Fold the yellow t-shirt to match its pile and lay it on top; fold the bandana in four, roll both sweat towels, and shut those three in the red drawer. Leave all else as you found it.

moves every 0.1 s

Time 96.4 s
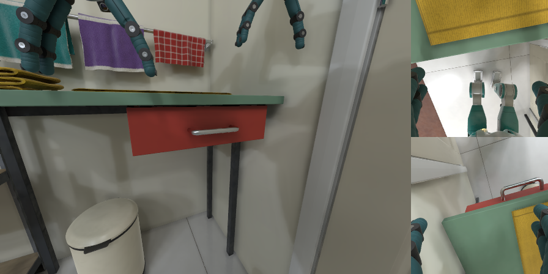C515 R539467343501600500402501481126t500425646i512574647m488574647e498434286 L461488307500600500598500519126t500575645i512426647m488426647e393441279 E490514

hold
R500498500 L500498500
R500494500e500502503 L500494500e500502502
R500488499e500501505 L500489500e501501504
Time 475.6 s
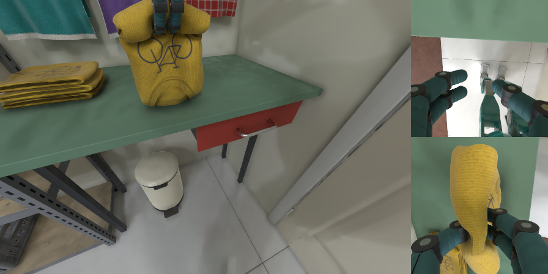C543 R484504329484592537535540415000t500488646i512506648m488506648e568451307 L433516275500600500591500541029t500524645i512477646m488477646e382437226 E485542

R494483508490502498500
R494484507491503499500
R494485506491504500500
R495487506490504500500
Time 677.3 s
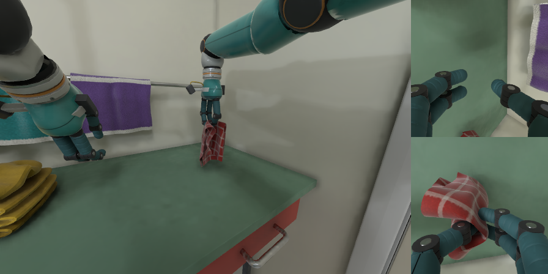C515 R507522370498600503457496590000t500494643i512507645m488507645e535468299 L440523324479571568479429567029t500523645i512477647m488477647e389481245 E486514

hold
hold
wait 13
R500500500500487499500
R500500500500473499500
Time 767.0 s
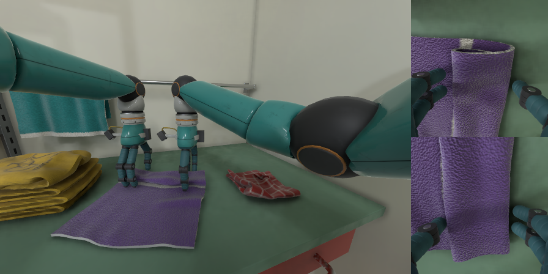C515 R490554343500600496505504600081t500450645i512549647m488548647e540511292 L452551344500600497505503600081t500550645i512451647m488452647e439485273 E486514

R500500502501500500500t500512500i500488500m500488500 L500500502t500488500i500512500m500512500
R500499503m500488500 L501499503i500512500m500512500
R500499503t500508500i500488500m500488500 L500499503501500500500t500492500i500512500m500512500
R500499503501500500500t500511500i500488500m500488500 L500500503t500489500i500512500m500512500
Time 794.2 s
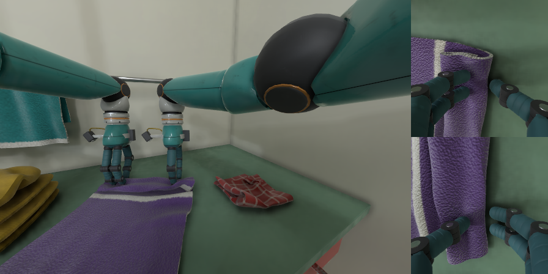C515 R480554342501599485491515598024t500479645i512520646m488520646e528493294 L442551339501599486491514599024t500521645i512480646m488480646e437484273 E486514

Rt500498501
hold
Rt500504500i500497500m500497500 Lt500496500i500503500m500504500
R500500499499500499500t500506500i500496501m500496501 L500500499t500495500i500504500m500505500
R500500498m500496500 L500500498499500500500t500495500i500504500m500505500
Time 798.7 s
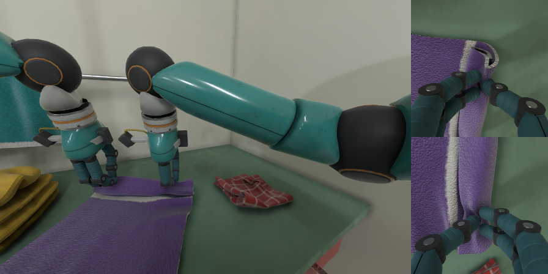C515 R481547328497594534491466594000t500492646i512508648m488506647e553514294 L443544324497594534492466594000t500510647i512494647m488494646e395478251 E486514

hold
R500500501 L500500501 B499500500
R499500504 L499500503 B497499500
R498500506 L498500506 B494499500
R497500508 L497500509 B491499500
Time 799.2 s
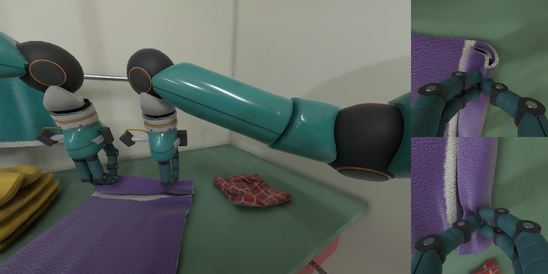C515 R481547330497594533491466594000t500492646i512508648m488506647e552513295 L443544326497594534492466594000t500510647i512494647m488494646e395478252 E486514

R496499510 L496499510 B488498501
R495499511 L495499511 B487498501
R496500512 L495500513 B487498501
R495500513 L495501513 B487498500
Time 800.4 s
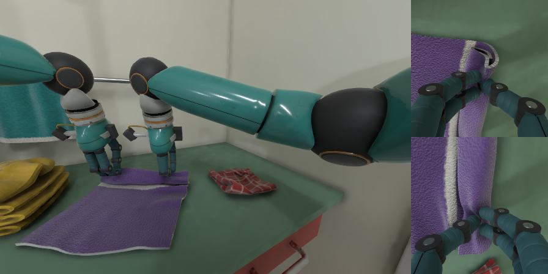C515 R477547339497594534492466594000t500492646i512508648m488506647e547509295 L439544336497594534492466594000t500510647i512494647m488494646e399479255 E486514

hold
R500498498505500501500 L500498498506500501500
R500498498511500501500 L500498497511500501500
R501498497513500501500 L500498497513500501500
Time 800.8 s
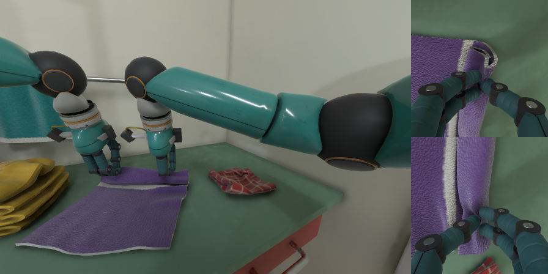C515 R477547339496590544492456589000t500492646i512508648m488506647e548510295 L439544336496590544492456590000t500510647i512494647m488494646e397479253 E486514

R501498497513500501500 L500498497513500501500
R501499498513500501500 L500499497513500501500
R501500498512500501500 L500500497513500501500
R501502497512500501500 L500501497513500500500
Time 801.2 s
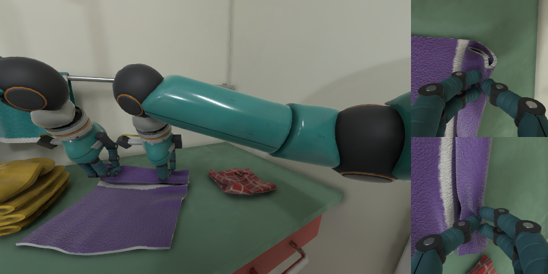C515 R477546338495580560493440579000t500492646i512508648m488506647e552514294 L439543335495579560494439579000t500510647i512494647m488495646e392481248 E486514

R500501497513500501500 L500502497513500500500
R500502497513500501500 L500502498513500501500
R500503498513500501500 L499502498513499501500
R500505498511500501500 L499505497511499501500
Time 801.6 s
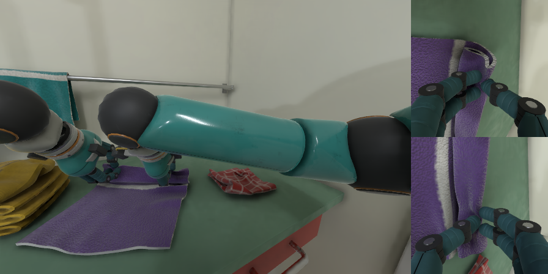C515 R477547337493566574494425566000t500493646i512508648m488506647e554517293 L439544334493567574494425566000t500510647i512495646m488495646e389487243 E486514

R500506497509500501500 L500506497509500501500
R501505498 L500504498
L500502499502500500500
R500500500
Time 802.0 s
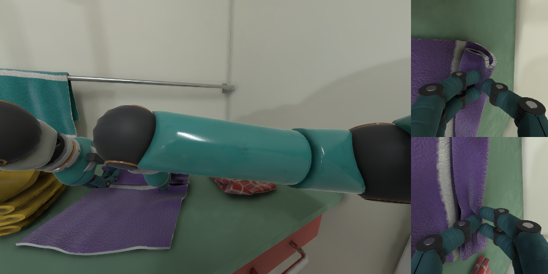C515 R477548337493562578495421562000t500493646i512508648m488506647e555519292 L439545333493561579495421561000t500510647i512495646m488495646e388491241 E486514

hold
hold
R500500498495500499500e498495503 L500500498494500500500
R500500495489500499500 L501500496489500499500
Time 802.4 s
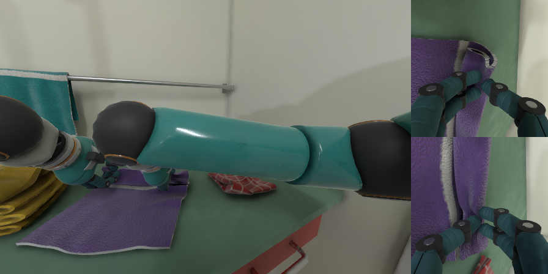C515 R477548336493566575494425566000t500493646i512508648m488506647e555518292 L439545333493566575494425566000t500510647i512495646m488495646e388490242 E486514

R501500495487500499500 L500500495487500499500
R501502494486500499500 L500502494486500499500
R501501493487500499500 L501501494486500499500
R501501492487500499500 L501501493487500499500
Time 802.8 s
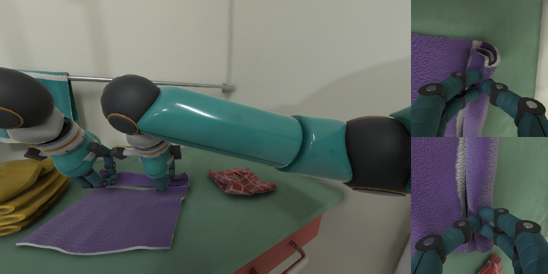C515 R477549333494580560493440579000t500493646i512508648m488506647e554517293 L440546330495580560493440579000t500510647i512494647m488495646e389484245 E486514

R501502492487500499500 L501502492487500499500
R501503492487500498500 L501502492487500499500
R501503492488500498500 L501503491488500499500
R500503493489500499500 L500503492489500499500
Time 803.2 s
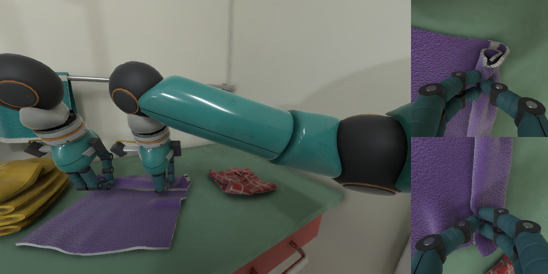C515 R478550329496590544492456589000t500492646i512507648m488506647e551516292 L440548325496589544492455589000t500510647i512494647m488494646e391480247 E486514

R500502495493500500500 L500503495493500500500
hold
hold
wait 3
R501501501
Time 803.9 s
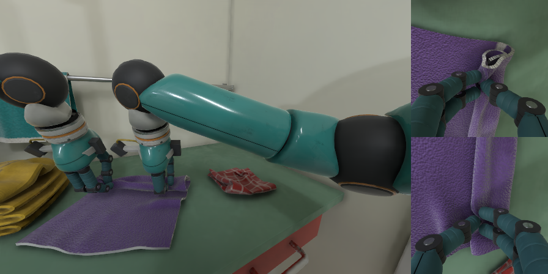C515 R478551328496591540492459591000t500492646i512507648m488506647e551516292 L440548325496591541492459591000t500510646i512494647m488494646e392480248 E486514

hold
R500500501
hold
hold
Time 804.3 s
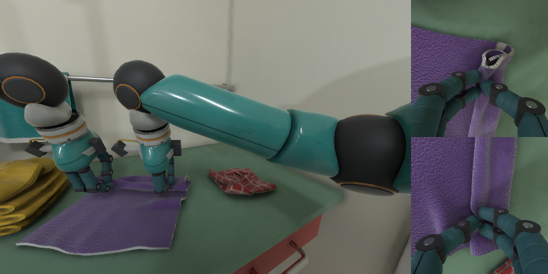C515 R478551328496591540492459591000t500492646i512507648m488506647e551516292 L440548325496591541492459591000t500510646i512494647m488494646e392480248 E486514

R500500500496500499500t500512494m500490496 L500500500495500499500i500509496
R500500500491500499500t500506496i500494496m500496497 L500500500491500499500t500492496i500503498m500503498
R500500501490500499500t500494499i500506498m500507499 L500500501490500499500t500504498i500492499m500492500
R500501500490500499500t500486499i500513499m500514499 L500501501490500499500t500512499i500486500m500486500
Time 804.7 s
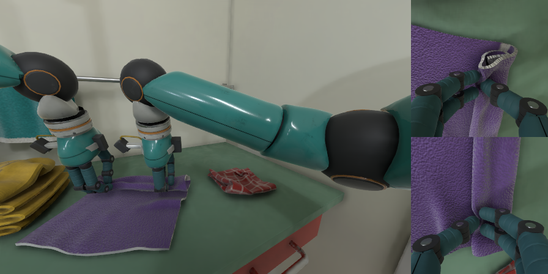C515 R478551328498596529492471595003t500490645i512510646m488509646e549515293 L440548324498596529491471595004t500511645i512491646m488490646e394479251 E486514

R500500500490500499500t500485500i500515500m500515500 L500500501490500500500t500514500i500485501m500485501
R500500501491500499500i500510501m500510501 L499500500490500500500t500510501i500490501
R500500501491500500500t500496500 L500501500491500499500t500503500i500496500m500496500
R500500500491500500500i500501500 L500500500491500499500
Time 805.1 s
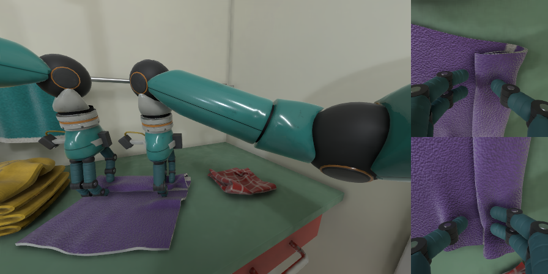C515 R478551328499599515492485598027t500477645i512521647m488521647e546513293 L440548324499599515491485598027t500523646i512479647m488478647e398479254 E486514

R500497501492500499500 L500498500492500500500
R500495501493500499500e495489504 L500495501493500500500
R500491501496500500500e499486506 L500491501
R500488502498500500500e502484508 L500488502498500500500
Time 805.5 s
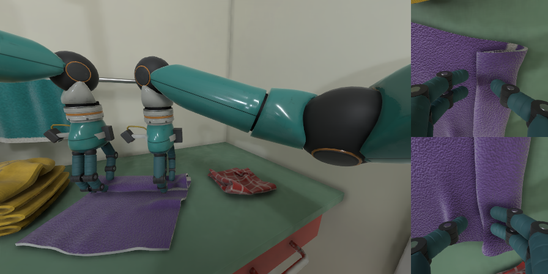C515 R478548328499600507492493599027t500477645i512521647m488521647e544509295 L440545324499600507491493599027t500522645i512479647m488479647e402478257 E486514

R500486502e502482508 L500486502498500500500
R500487502499500500500e502483508 L500487502
R500489506499500500500e499485505 L500489506
R500494509498500500500e496490503 L499495509499500500500
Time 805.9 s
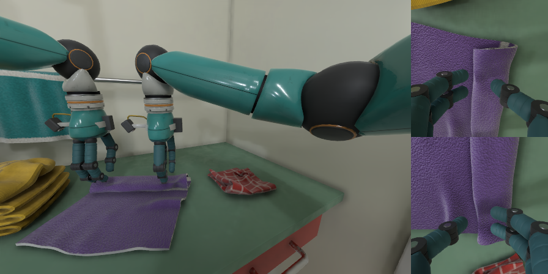C514 R478543330500600505492495600027t500477645i512521647m488521647e545501298 L440541326499600505491495599027t500522645i512479647m488479647e403476259 E486514

R499495511 L499495512
R499497511499500500500 L499496512499500500500
R499498512 L500498511499500500500
R499500511 L499501510
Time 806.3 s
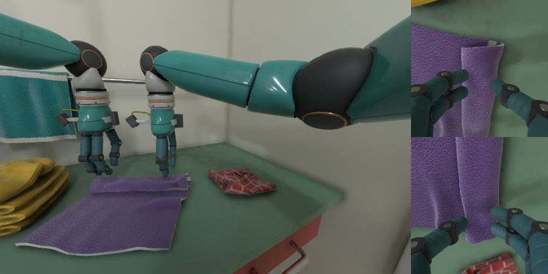C515 R477542335500600504492496600027t500477645i512521647m488521647e542498298 L440539331500600503491497600027t500522645i512479647m488479647e408475262 E486514

R499501506 L499502506
hold
R500500500
hold
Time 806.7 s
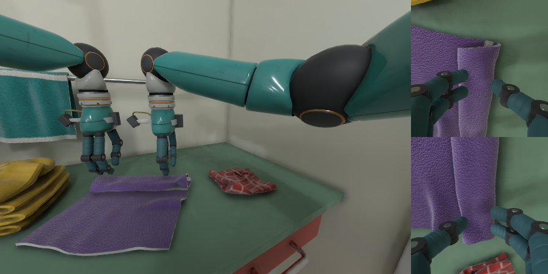C515 R477542336500600504492496600027t500477645i512521647m488521647e541497298 L439539332499600504491496600027t500522645i512479647m488479647e409476263 E486514

R500501502 L500501501
R499503507498500500500 L500503507499500500500
R499505512497500500500 L499506512497500500500
R499509513496500499500 L499509512496500499500
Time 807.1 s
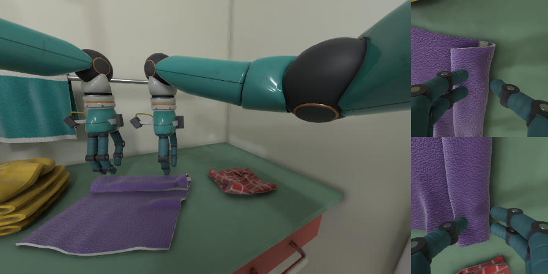C515 R477544340500600501492499600027t500477645i512521647m488521647e539496298 L439541336500600501491499600027t500522645i512479647m488479647e413477265 E486514

R499511511495500499500 L500512510495500500500
R499513505495500500500 L500514505494500500500
R500515500494500500500 L500515500494500500500
R500516499493500500500 L500517499493500500500
